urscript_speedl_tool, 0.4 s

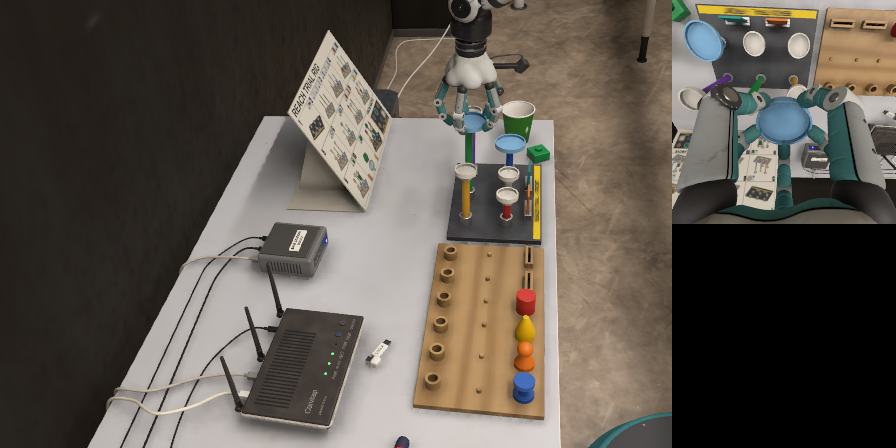R 190 825 1394, -1 100 0, -90 -1 -44, 62, tips 0 -38 146, 37 -12 146, 23 32 146, -23 32 146, -37 -12 146. Base. Camera 1087, -6 61 79, 99 10 0

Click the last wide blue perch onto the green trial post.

speedl(in_tool([-0.125, -0.081, 0.047, -0.01, 0.02, -0.03]), a=5)
rq_move(179)
set_thumb([0.000, 0.000, 0.000])
set_index([0.000, 0.000, 0.000])
set_middle([0.000, 0.000, 0.000])
set_ring([0.000, 0.000, 0.000])
set_little([0.000, 0.000, 0.000])
set_base([0.000, 0.000, 0.000])
